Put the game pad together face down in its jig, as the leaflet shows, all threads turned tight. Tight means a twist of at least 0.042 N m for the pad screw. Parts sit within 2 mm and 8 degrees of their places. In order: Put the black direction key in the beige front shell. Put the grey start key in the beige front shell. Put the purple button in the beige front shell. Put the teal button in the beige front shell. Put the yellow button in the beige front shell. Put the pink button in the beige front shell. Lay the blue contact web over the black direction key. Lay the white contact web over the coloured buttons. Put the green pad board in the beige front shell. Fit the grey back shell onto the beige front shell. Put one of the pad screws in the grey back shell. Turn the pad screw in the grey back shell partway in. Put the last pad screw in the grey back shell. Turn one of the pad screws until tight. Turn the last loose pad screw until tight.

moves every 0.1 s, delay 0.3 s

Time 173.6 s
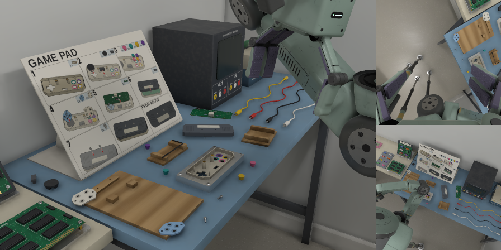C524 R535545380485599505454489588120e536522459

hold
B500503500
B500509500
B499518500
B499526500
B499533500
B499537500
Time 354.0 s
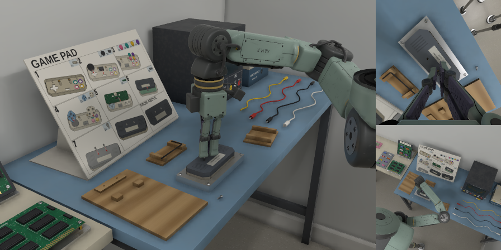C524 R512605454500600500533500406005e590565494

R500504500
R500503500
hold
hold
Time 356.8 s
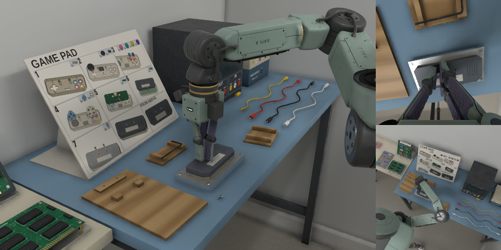C524 R510607455500600500585500553005e594544490

R503500499500562500500e504485494
R503500498500559500500
R502500499500538500500
R501500500500515500500
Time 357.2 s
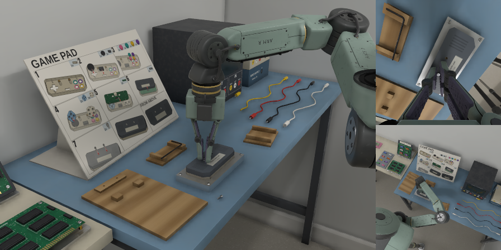C524 R511607455500600500594500467005e595541489

hold
hold
R500499500500501500510
R499499500500497500505
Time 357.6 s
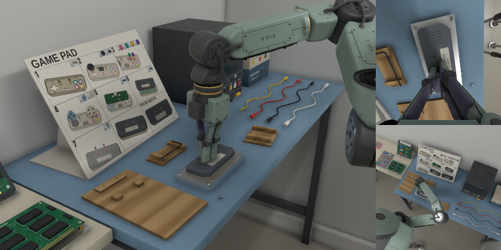C524 R512607454500600500570500429005e596537487

R498499501500476500500
R498500501500453500500e497524510
R497500502500441500500
R497500501500440500500
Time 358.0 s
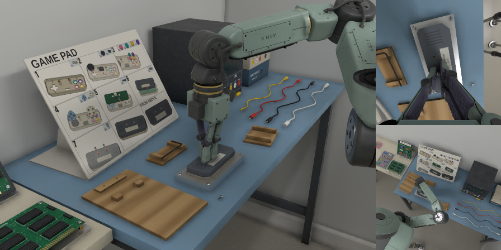C524 R512607454500600500573500432015e596538487

R496500500500438500500
R497500499500439500500
R497500498501438500500
R497501498501439500500e489521505
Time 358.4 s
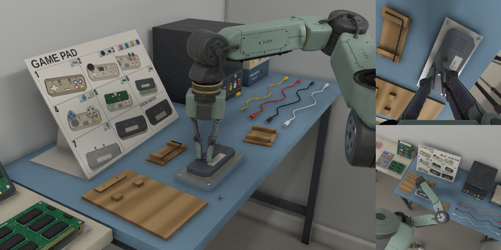C524 R511607455500600500600500507011e594549491

R498501497500438500500
R498500497500439500500
R499500496500439500500e495505501
R500500496500439500500e497500500
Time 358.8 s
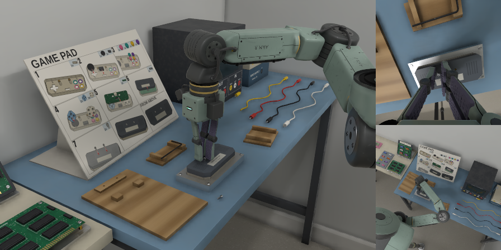C524 R509607454500600500559500581011e590557493

R501500497500438500500
R501500497500439500500e500499500
R502500497500439500500
R503500497500439500500e501500500
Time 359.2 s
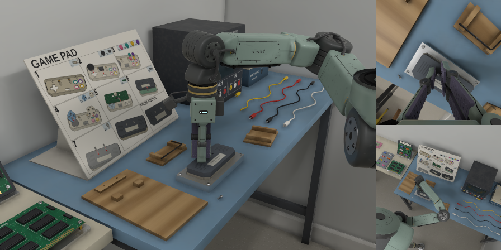C524 R509607453500600500475500597011e588560494

R503500498500439500500e504497500
R503500499500439500500
R504500500500439500500e505500500
R503500501500440500500e505499500
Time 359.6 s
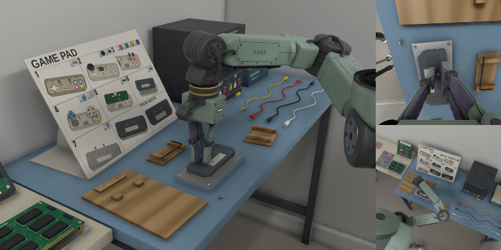C524 R510607452500600500410500543011e589559494

R503500502500439500500e503502500
R503500502500439500500e504498499
R502501502500439500500
R502500502500443500489e505494499
